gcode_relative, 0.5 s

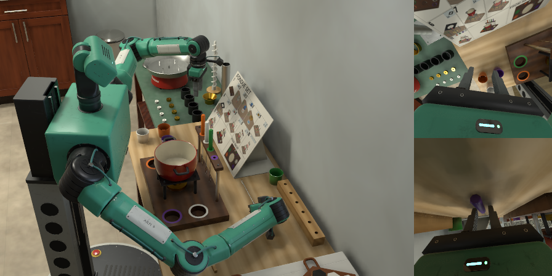R 632 16 15, -25 73 -64, -95 -33 -1, 25. L 382 474 253, 0 -1 -100, -25 -97 1, 44. Base. Camera 478 -1348 1309, -2 81 -58, 100 4 2

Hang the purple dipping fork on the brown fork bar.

T1 G91 G1 X-0.2 Y0.0 Z1.1 A0.2 B-0.1 C0.0 S0.3
